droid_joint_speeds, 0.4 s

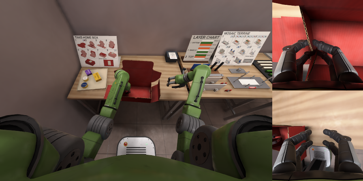R joints 24 -19 85 44 68 -122 121, 542 -284 123, 33 33 -89, -6 -93 -36, 30, tips 19 -23 146, 18 23 147, -18 23 147, -18 -23 147. L joints -15 -18 77 42 34 -111 137, 530 89 33, 18 0 -98, -6 -100 -1, 0, tips 19 -8 140, 18 -21 143, -18 -12 146, -18 1 145. Torso joints 684. Base. Head 0 57. Camera 100 -1 717, 54 0 -84, 0 -100 0

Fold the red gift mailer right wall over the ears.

[-0.05, -0.04, 0.00, 0.02, -0.04, 0.04, 0.02, 0.76, 0.000, -0.004, 0.000, 0.000, 0.005, 0.000, 0.000, 0.005, -0.001, 0.000, -0.003, 0.001, 0.00, 0.00, 0.00, 0.00, 0.00, 0.00, 0.00, 1.00, 0.002, -0.003, -0.002, -0.003, 0.000, 0.002, 0.000, 0.000, 0.000, -0.001, 0.000, -0.003, 0.000, 0.000, 0.000, 0.000, 0.00, 0.00]
